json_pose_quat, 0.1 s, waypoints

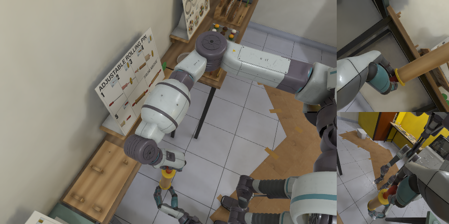R 520 153 945, 3 1 -100, -91 -41 -3, 11, tips 20 35 153, 24 79 155, 9 54 85. L 528 160 643, 57 -82 3, -82 -57 2, 18, tips 21 -38 153, 29 -74 155, 6 -78 155. Base. Camera 447 449 1804, 19 -52 -83, -91 -42 6
{"right": {"position": [0.520, 0.153, 0.945], "rotation": [0.011, -0.839, 0.544, -0.011], "gripper": 0.011, "thumb": [0.020, 0.035, 0.153], "index": [0.024, 0.079, 0.155], "middle": [0.009, 0.054, 0.085]}, "left": {"position": [0.528, 0.160, 0.643], "rotation": [0.338, 0.620, -0.319, 0.632], "gripper": 0.018, "thumb": [0.021, -0.038, 0.153], "index": [0.029, -0.074, 0.155], "middle": [0.006, -0.078, 0.155]}, "base": [0.000, 0.000, 0.000]}

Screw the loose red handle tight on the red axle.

{"right": {"position": [0.520, 0.151, 0.945], "rotation": [0.016, -0.672, 0.740, -0.003], "gripper": 0.000, "thumb": [0.023, 0.047, 0.150], "index": [0.025, 0.069, 0.152], "middle": [0.009, 0.054, 0.081]}, "left": {"position": [0.528, 0.159, 0.644], "rotation": [0.334, 0.623, -0.323, 0.630], "gripper": 0.004, "thumb": [0.025, -0.064, 0.144], "index": [0.029, -0.058, 0.149], "middle": [0.006, -0.068, 0.152]}, "base": [0.000, 0.001, 0.000]}
